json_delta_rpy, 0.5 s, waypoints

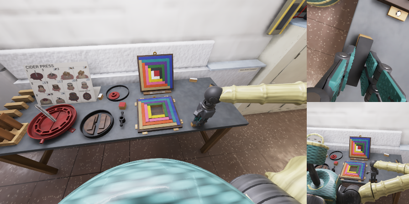R 470 -350 756, 0 0 -100, 100 5 0, 21. Base. Camera 130 -12 1347, 68 -9 -73, -13 -99 0

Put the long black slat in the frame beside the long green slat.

{"arm": {"position": {"x": 19.0, "y": 30.9, "z": 47.2}, "rotation": {"roll": -1.1, "pitch": -0.1, "yaw": -17.4}, "grip": 0.12}}
